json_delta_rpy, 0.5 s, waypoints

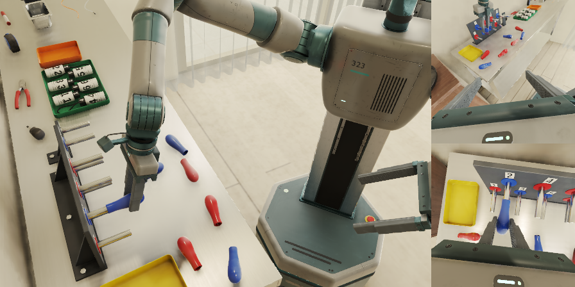R 670 -468 979, 27 -14 -95, -63 -78 -6, 34. L 511 44 1068, 9 -79 -61, -100 -10 -1, 128. Camera 1086 -49 1748, -64 -29 -72, -42 91 0

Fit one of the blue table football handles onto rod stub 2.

{"right": {"position": {"x": 30.5, "y": -25.7, "z": 0.0}, "grip": 0.00}, "left": {"position": {"x": 1.0, "y": -0.6, "z": 0.0}}}
